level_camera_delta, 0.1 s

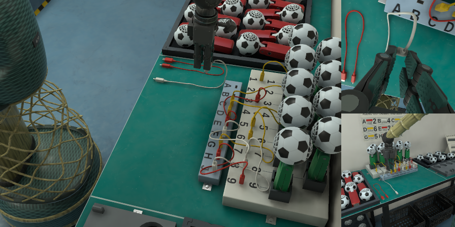R 63 750 926, -4 100 1, -27 0 -96, 17. Camera 889, -4 73 69, 100 5 0

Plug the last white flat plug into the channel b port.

R519502484494500482492
